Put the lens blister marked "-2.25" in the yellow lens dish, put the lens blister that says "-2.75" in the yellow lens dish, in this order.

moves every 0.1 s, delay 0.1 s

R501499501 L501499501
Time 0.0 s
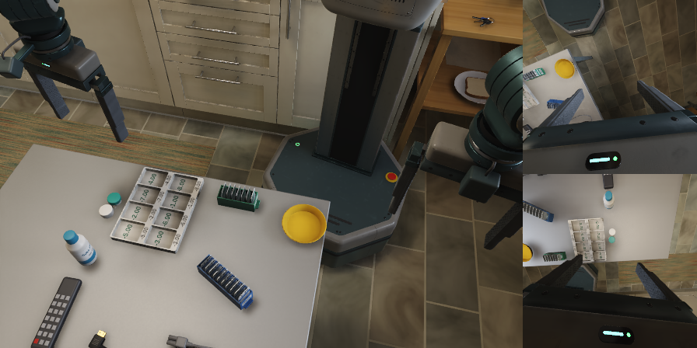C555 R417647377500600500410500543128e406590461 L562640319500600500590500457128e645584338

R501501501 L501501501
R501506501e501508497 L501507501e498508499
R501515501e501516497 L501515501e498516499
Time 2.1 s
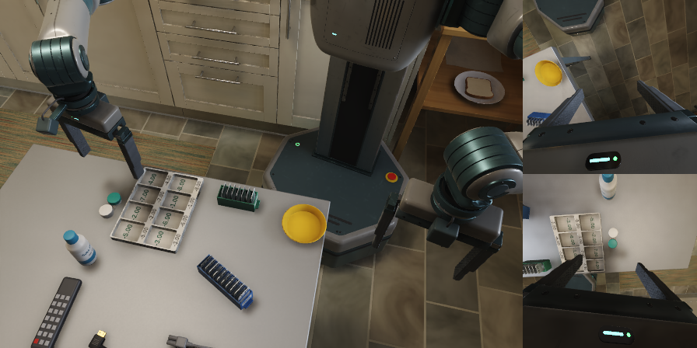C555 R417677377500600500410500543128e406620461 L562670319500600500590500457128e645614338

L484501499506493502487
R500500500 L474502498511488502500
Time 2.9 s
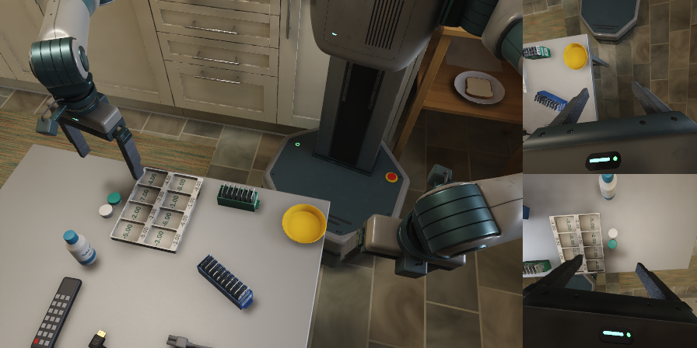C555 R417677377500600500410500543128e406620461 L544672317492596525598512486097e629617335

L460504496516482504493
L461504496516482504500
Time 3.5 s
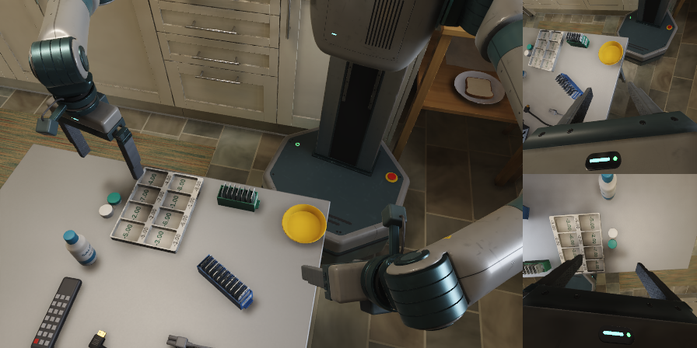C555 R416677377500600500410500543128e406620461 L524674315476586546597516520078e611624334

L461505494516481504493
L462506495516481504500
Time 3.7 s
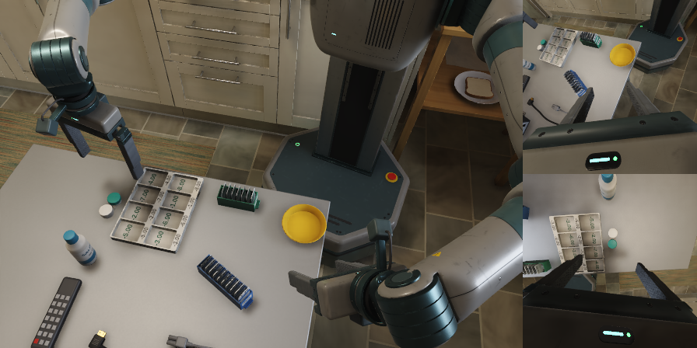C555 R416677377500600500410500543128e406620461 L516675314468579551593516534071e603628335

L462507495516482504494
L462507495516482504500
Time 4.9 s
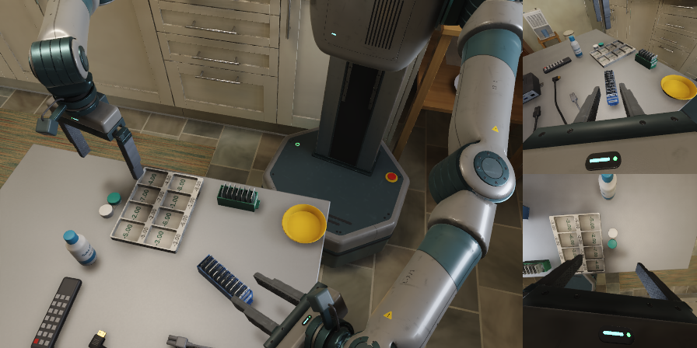C555 R416677377500600500410500543128e406620461 L489682310437553557568500574046e581641341

hold
hold
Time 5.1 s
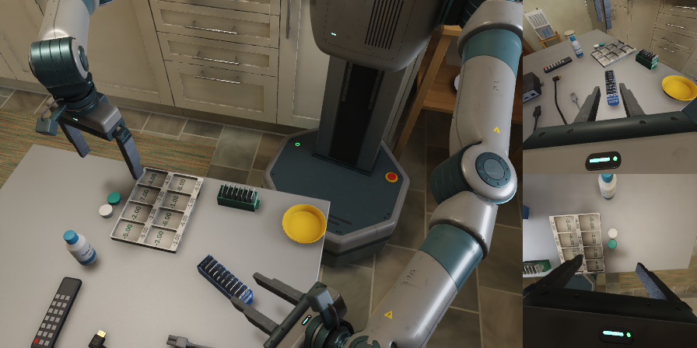C555 R416677377500600500410500543128e406620461 L489682310437553557567500574046e582641341

hold
hold
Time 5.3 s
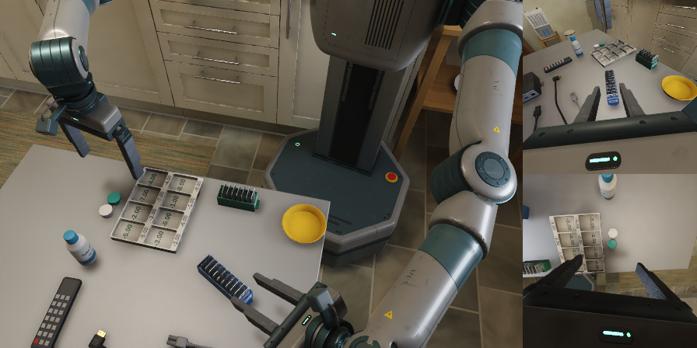C555 R416677377500600500410500543128e406620461 L489682310437553557567500574046e582641341

hold
L495501509497500497500
L488504516494499493500
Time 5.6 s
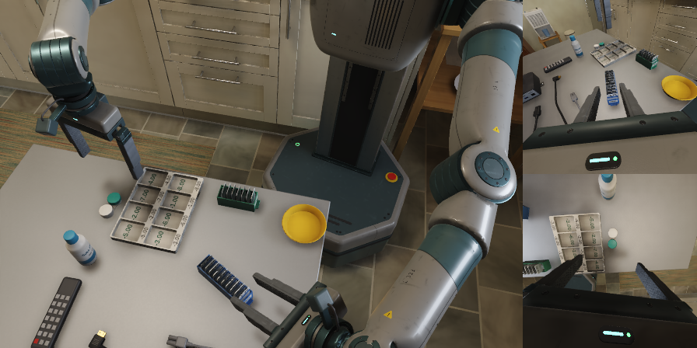C555 R416677377500600500410500543128e406620461 L489682310437553557567500574046e582641341

L481509522490499490500
L478514524489499488500
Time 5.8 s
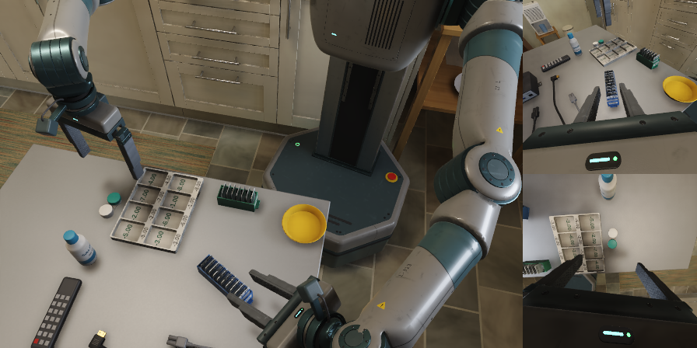C555 R416678377500600500410500543128e406620461 L485683313440560554567500574046e584640340

L481518521490499489500e492493501
L486519515493499492500e491496503
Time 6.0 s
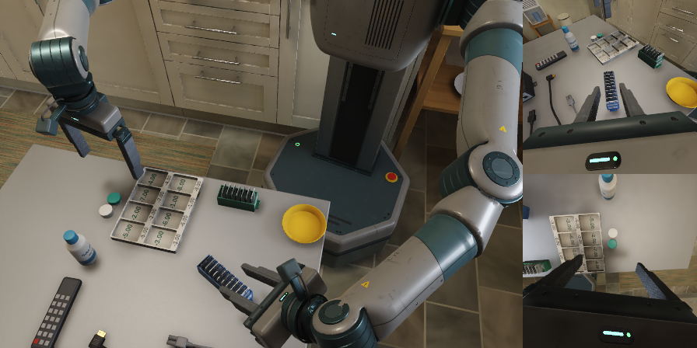C555 R416677377500600500410500543128e406620461 L482685316444565550567500575046e585640339

L493516509
L499512504
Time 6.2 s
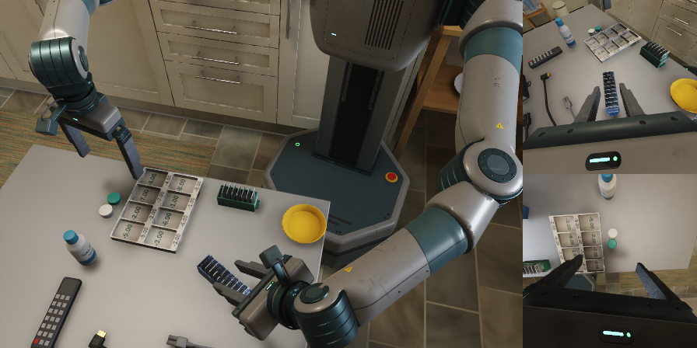C555 R416678377500600500410500543128e406620461 L480689319447570547566500575046e584638340

L501507502
hold
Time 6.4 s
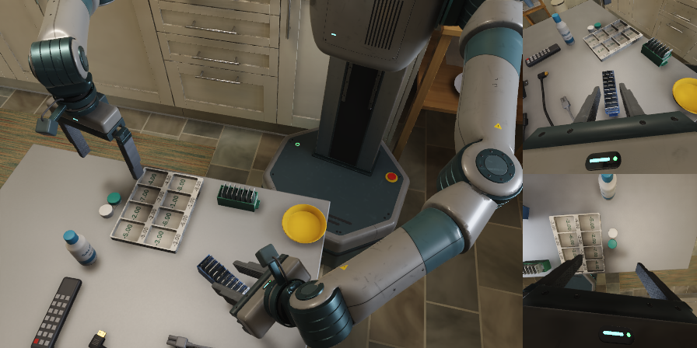C555 R416678377500600500410500543128e406620461 L479691319447571547566500575046e583639340

hold
hold
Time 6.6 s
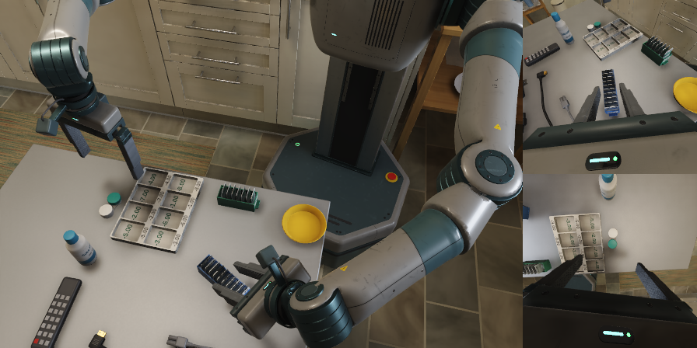C555 R416677377500600500410500543128e406620461 L479691319447571547566500575046e583639340

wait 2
L502498502
L503498502
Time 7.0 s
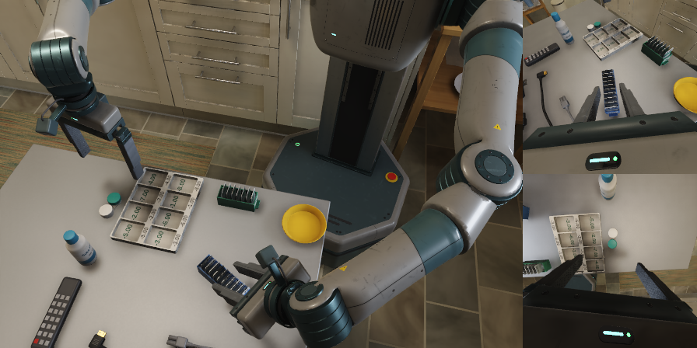C555 R416677377500600500410500543128e406620461 L479691319447570547566500575046e583639340

hold
hold
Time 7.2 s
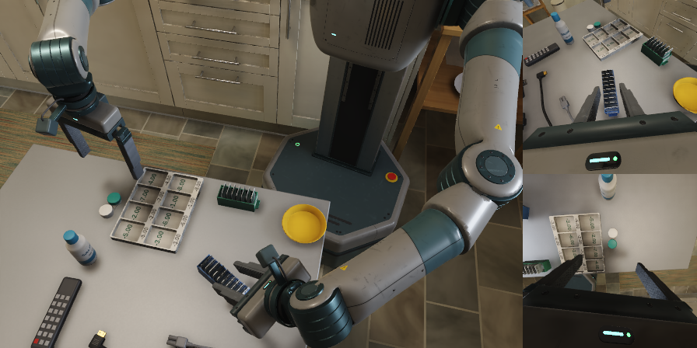C555 R416677377500600500410500543128e406620461 L480691319447571547566500575046e584639340

hold
hold
L502498501500500500480
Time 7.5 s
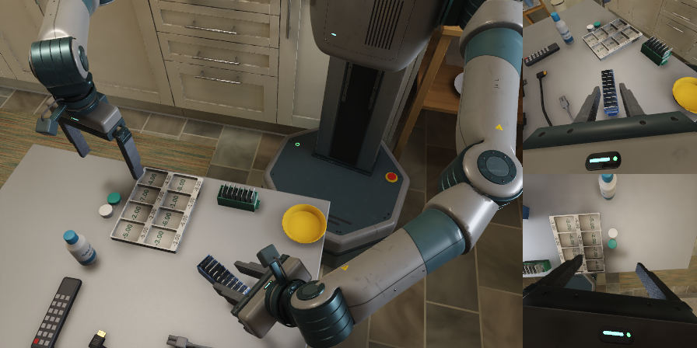C555 R416677377500600500410500543128e406620461 L480691319447571547566500575046e584639340

hold
hold
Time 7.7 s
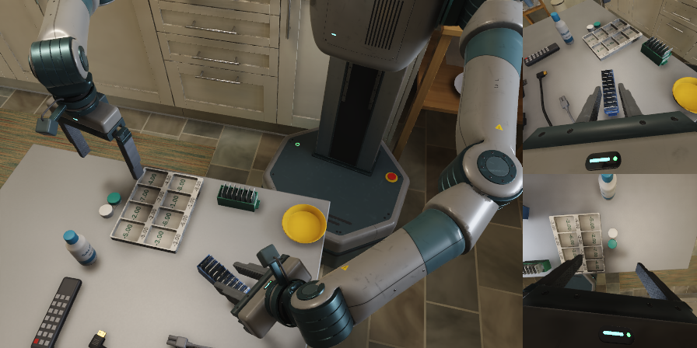C555 R416678377500600500410500543128e406620461 L480691319447571547566500575029e584639339

hold
L501496502500500500495
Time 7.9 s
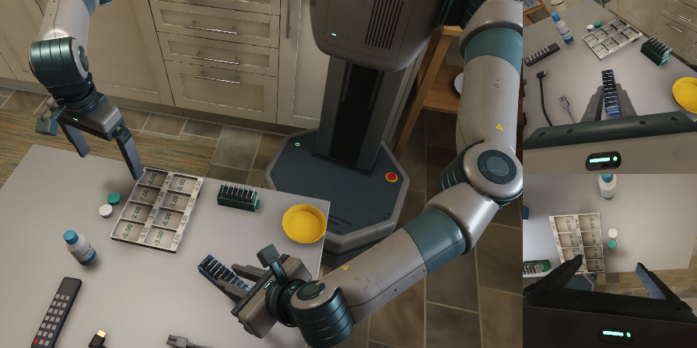C555 R416678377500600500410500543128e406620461 L480691319447571547566500575029e584639339

L501489502
L501479501
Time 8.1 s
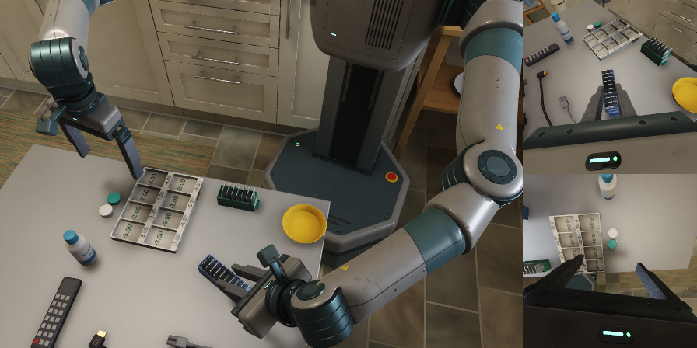C555 R416678377500600500410500543128e406620461 L480691319447571547566500575029e584639339

L502468501
L502464501
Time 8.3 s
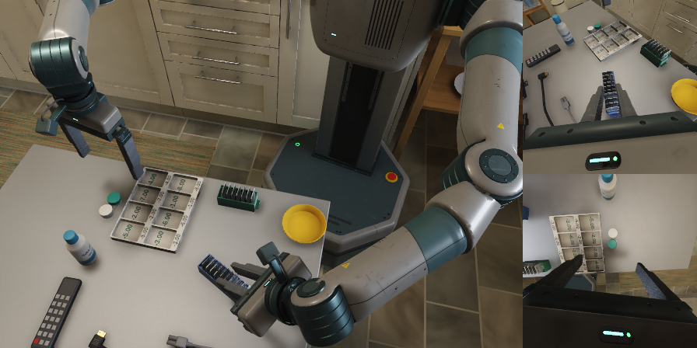C555 R416678377500600500410500543128e406620461 L480689319447571547566500575029e584638339

L502466501
L501474501
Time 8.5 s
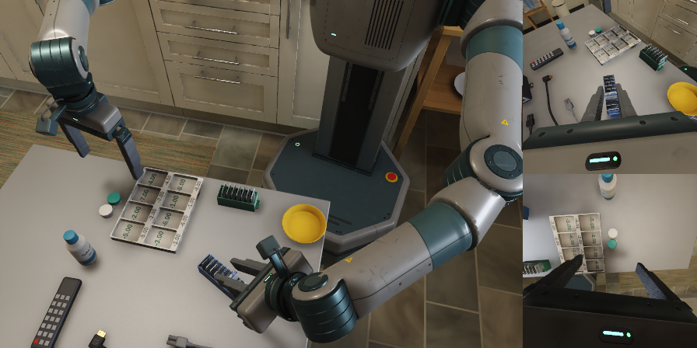C555 R416677377500600500410500543128e406620461 L480681319447571547566500575029e585633339

hold
L501492502
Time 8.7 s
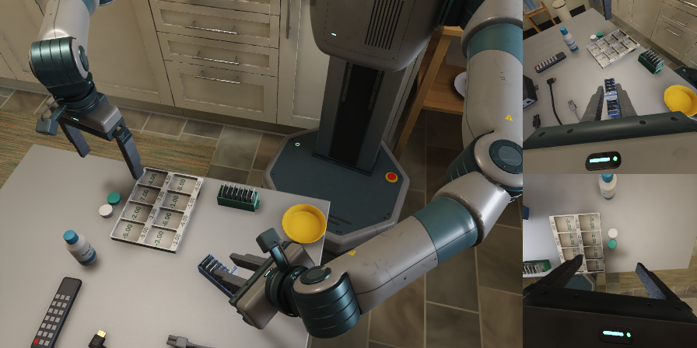C555 R416677377500600500410500543128e406620461 L480678319447571547566500575029e585632339

hold
hold
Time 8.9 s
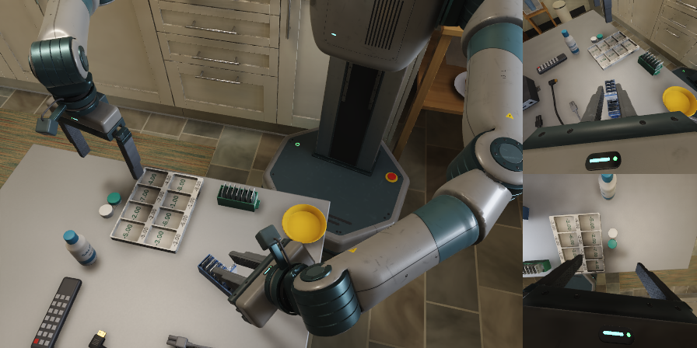C555 R416678377500600500410500543128e406620461 L480677319447571547566500575029e585631339

hold
L508498508496500496500
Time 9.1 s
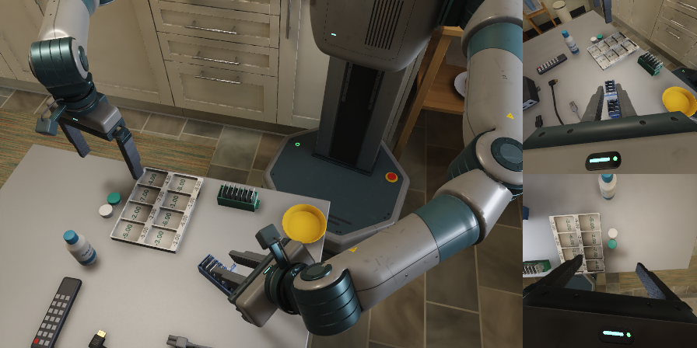C555 R416678377500600500410500543128e406620461 L480677320447571547566500575029e585631339

L516498517492500492500
L524498526488500487500
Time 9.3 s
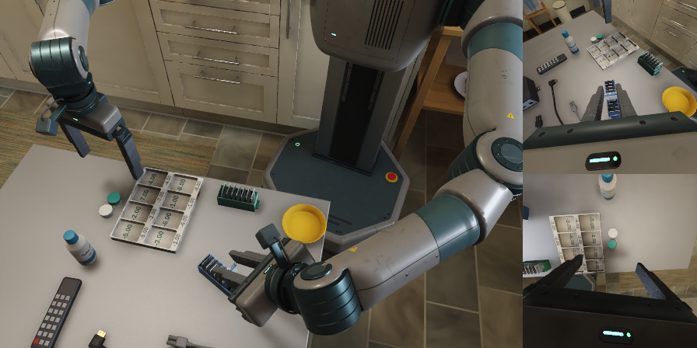C555 R416678377500600500410500543128e406620461 L481677321448573546566500575029e588630338

R502498501 L530499531486500484500
L533500534486500482500
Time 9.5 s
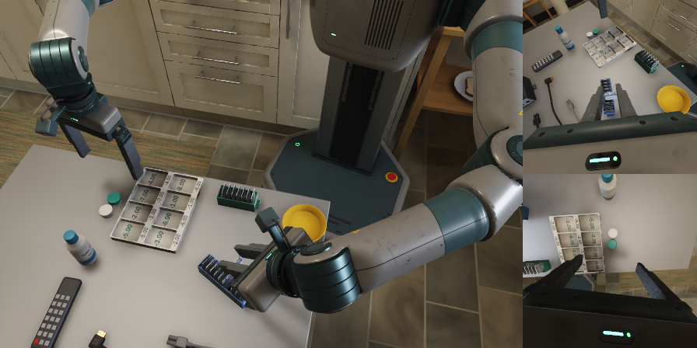C555 R416678377500600500410500543128e406620461 L484676325454579540566501575029e593625336

L534502535485501481500
L534504535485501481500e509462502
